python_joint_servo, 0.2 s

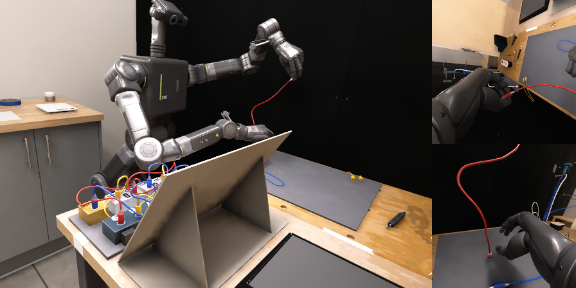R joints 43 18 -54 99 39 -32 33, 501 115 960, 15 68 -72, 73 41 54, 30, tips 15 25 125, 24 69 125, 6 69 125, -10 40 66, -21 39 59. L joints 108 37 -71 90 69 -86 -2, 571 186 1246, 35 40 -85, -75 67 0, 9, tips 15 -33 125, 24 -57 125, 6 -57 125, -10 -43 56, -22 -42 51. Torso joints 308. Base. Camera 818 -945 1292, -43 84 -32, 87 48 8
right.servo_j([0.749, 0.320, -0.941, 1.725, 0.679, -0.557, 0.573])
right.gripper.move(0.030)
right.move_thumb(0.015, 0.025, 0.125)
right.move_index(0.024, 0.069, 0.125)
right.move_middle(0.006, 0.069, 0.125)
right.move_ring(-0.010, 0.040, 0.066)
right.move_little(-0.021, 0.039, 0.059)
left.servo_j([1.893, 0.642, -1.245, 1.569, 1.207, -1.493, -0.027])
left.gripper.move(0.009)
left.move_thumb(0.015, -0.033, 0.125)
left.move_index(0.024, -0.057, 0.125)
left.move_middle(0.006, -0.057, 0.125)
left.move_ring(-0.010, -0.043, 0.056)
left.move_little(-0.022, -0.042, 0.051)
torso.move(0.308)
base.move(0.000, 0.000, 0.000)

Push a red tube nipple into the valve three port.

right.servo_j([0.854, 0.311, -0.990, 1.679, 0.725, -0.647, 0.532])
right.gripper.move(0.033)
right.move_thumb(0.015, 0.023, 0.125)
right.move_index(0.024, 0.071, 0.125)
right.move_middle(0.006, 0.071, 0.125)
left.servo_j([1.893, 0.642, -1.245, 1.567, 1.207, -1.492, -0.027])
left.gripper.move(0.000)
left.move_thumb(0.016, -0.044, 0.122)
left.move_index(0.023, -0.052, 0.124)
left.move_middle(0.006, -0.053, 0.124)
left.move_ring(-0.011, -0.043, 0.055)
left.move_little(-0.021, -0.042, 0.051)
